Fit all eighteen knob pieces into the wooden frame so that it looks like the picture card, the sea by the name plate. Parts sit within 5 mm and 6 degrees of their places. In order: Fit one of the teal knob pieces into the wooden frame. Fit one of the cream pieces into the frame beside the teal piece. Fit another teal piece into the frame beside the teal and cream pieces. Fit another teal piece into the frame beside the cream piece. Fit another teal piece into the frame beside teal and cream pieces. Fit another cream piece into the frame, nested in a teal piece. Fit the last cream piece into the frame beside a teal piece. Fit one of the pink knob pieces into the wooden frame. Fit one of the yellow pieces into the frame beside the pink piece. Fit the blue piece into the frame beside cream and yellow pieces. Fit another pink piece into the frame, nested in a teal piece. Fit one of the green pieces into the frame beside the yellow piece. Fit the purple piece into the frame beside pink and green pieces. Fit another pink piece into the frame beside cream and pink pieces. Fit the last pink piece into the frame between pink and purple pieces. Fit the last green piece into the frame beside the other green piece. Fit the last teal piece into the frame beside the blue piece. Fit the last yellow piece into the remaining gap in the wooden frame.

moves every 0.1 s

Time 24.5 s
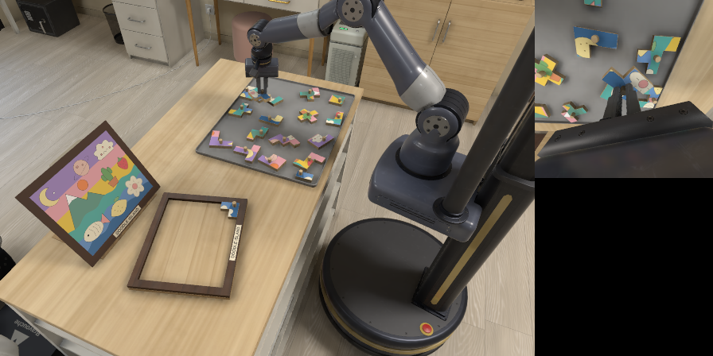C546 R494689538500599514400500500010e559593495

R489499435500508500500
R490499437500508500500
R490499437499508500500
R490499436499508500500
R490499436500509500500
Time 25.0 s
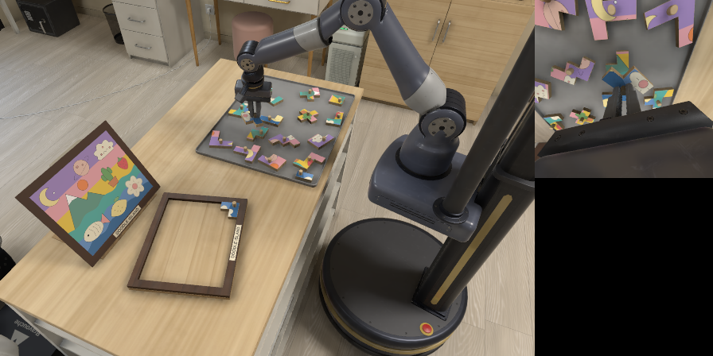C546 R489689503502599514401500516010e557587477

R490499435500509500500
R490499436499508500500
R490499436499508500500
R490499437500509500500
R490499436500509500500
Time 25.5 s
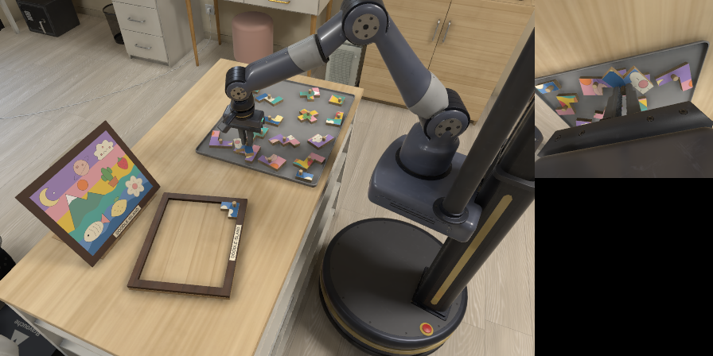C546 R483689468505599514405500532010e553587461

R490500435500508500500
R490500436499508501500
R490499437499508501500
R490499437500509500500
R490501437500509500500
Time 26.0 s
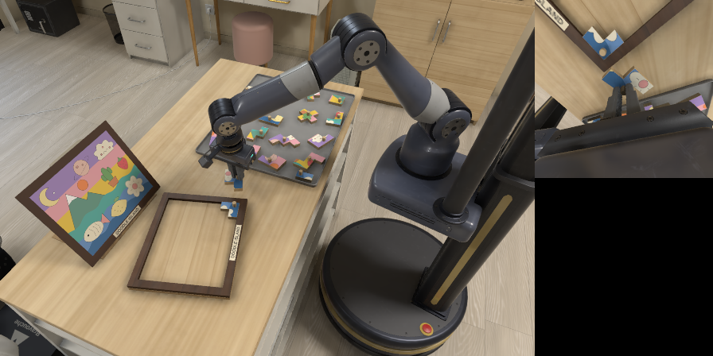C546 R478690432507599513412500547010e549593444

R490503440500508500500
R492505447499507500500
R494507456499506500500
R495508468500504500500
R497506483
